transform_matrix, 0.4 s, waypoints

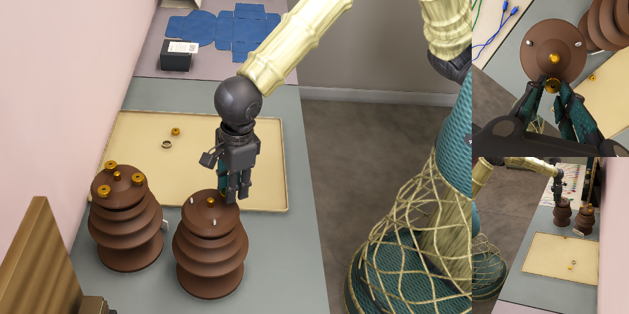R 850 -125 1065, 0 0 -100, -6 -100 0, 26. Base. Camera 1189 420 1765, -39 -62 -69, -87 49 5
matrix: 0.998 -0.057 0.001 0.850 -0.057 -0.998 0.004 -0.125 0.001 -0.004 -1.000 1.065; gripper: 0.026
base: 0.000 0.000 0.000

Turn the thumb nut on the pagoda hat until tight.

matrix: 0.538 -0.843 0.002 0.856 -0.843 -0.538 -0.002 -0.114 0.003 -0.001 -1.000 1.064; gripper: 0.020
